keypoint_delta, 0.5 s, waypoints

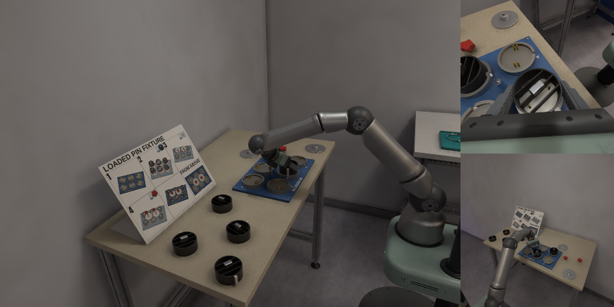R 201 636 1179, 59 68 44, 59 0 -80, 80. Base. Camera 699, -3 43 90, 100 8 0

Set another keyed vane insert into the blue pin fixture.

R500513500506499492494499508
